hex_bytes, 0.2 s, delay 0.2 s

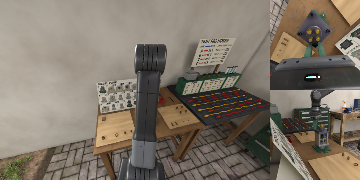R 145 541 599, 0 100 0, -86 0 52, 20. Base. Camera 700, 0 55 84, 100 0 0

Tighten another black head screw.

8008008008018027F9FFF800800800
